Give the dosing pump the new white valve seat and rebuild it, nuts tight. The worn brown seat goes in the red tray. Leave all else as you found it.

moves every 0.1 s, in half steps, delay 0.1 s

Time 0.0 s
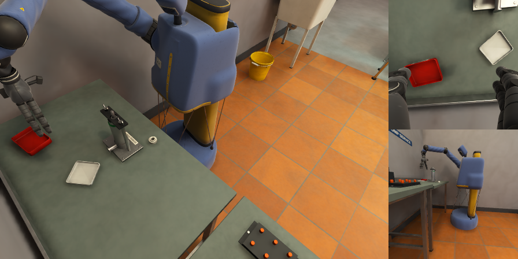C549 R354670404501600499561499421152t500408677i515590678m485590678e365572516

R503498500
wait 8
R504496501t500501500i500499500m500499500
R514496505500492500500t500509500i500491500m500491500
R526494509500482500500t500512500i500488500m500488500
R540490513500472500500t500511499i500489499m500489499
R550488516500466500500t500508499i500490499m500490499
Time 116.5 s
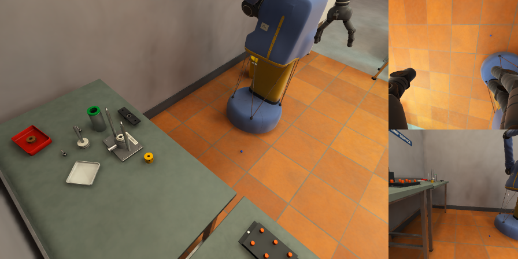C549 R700649540519597482430526566140t500418677i515580678m485580678e601543635

B500500576
B500500573
B500500566
B500500557
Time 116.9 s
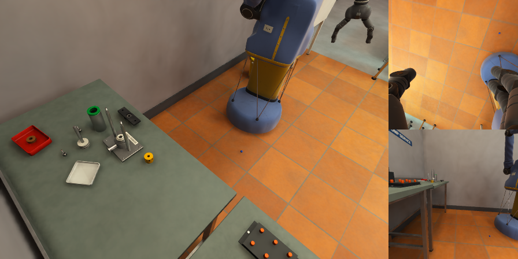C549 R728649549522597487417526550140t500418677i515580678m485580678e611543621

B500500545
B500500530
B500500515
hold
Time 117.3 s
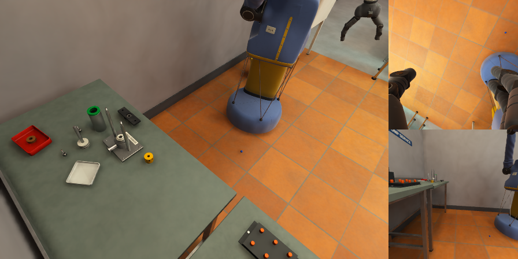C549 R742649556523597489412526540140t500418677i515580678m485580678e618543613

hold
R486508502502502501500t500503500i500497500m500497500 B500500500
R468522500502504501500t500511500i500488500m500489500
R442540498503508502500t500511500i500487500m500488500
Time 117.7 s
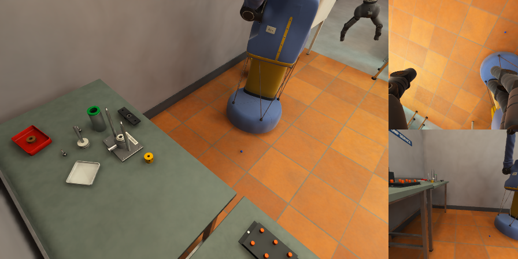C549 R739651556523597490412525541131t500423677i515575678m485576678e617543612

R421552498505512503500t500509500i500488500m500488500
R410560499505514506500t500505500i500487500m500488500
R408560498505514506500t500505500i500487500m500488500e449508488
R410562499505514506500t500506500i500487500m500488500e452510488
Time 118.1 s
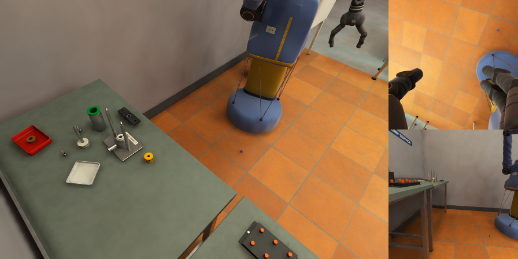C549 R724661555520598491415521549107t500432677i515561678m485562678e608545609

R406562497507514507500t500508500i500488500m500488500e450512487
R409562497507514507500t500509500i500488500m500488500
R410562495505514506500t500509500i500488500m500488500
R409562497504514508500t500509500i500488500m500488500
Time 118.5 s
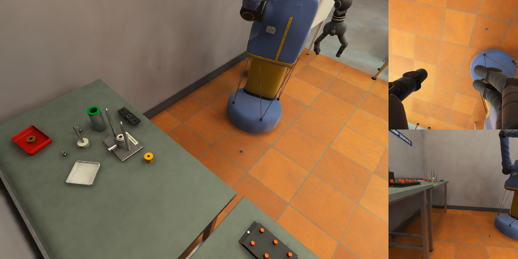C549 R702676554515599494421515559080t500443677i515544678m485546678e594549605

R411562498504514508500t500509500i500488500m500488500e459514488
R411562498504514508500t500511500i500488500m500488500e461514489
R412562496504514508500t500512500i500495500m500489500e460518487
R412566496504516508500t500512500i500495500m500495500e461522482
